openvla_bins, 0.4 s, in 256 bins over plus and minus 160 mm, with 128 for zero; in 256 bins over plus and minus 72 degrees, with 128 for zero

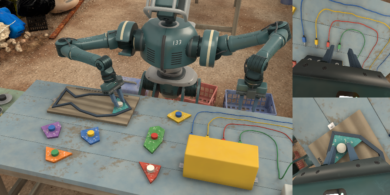R -130 24 1542, 31 87 37, -58 49 -65, 35. L 415 41 1310, 0 80 60, 96 16 -22, 44. Base. Camera 980, -1 -80 -59

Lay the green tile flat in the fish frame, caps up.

127 122 124 128 128 128 103 128 128 128 128 128 128 101 128 128 128
